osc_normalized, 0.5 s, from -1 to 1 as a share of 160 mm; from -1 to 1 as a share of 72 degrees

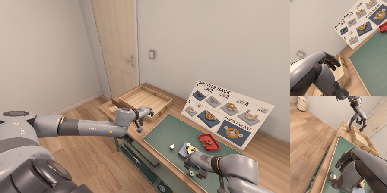R 431 -40 860, -2 0 -100, 38 92 0, 31, tips 17 23 124, 26 70 124, 6 70 125, -13 40 67. L 550 280 925, 34 4 -94, -92 21 -33, 69, tips 16 -4 124, 27 -89 125, 6 -89 125, -13 -40 67. Camera 127 44 1439, 71 41 -57, 50 -87 0

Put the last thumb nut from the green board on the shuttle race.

[-0.005, 0.008, -0.006, 0.000, 0.000, 0.000, 0.36, 0.000, 0.000, 0.000, 0.000, 0.000, 0.000, 0.000, 0.000, 0.000, 0.000, 0.000, 0.000, 0.000, 0.000, 0.000, 0.000, 0.000, 0.000, -0.44, 0.000, 0.000, 0.000, 0.000, 0.000, 0.000, 0.000, 0.000, 0.000, 0.000, 0.000, 0.000]
